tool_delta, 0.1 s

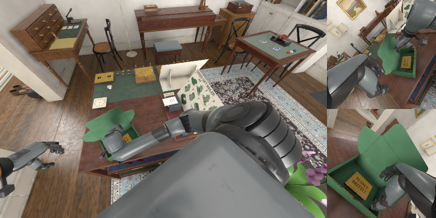R -263 669 263, 16 98 14, -65 0 76, 71, tips 17 3 124, 28 91 125, 6 91 125, -16 90 121. L -453 508 107, 1 100 1, -15 1 -99, 31, tips 17 -23 123, 26 -71 124, 6 -71 125, -15 -71 121. Base. Head -36 55. Camera 1632, 0 82 57, 100 0 0

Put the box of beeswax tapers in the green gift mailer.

R448480505497503483499t500502500i500497500m500497500r500499500 L500499500500500500499t500500500i500500500m500500500 B500500500 E501500
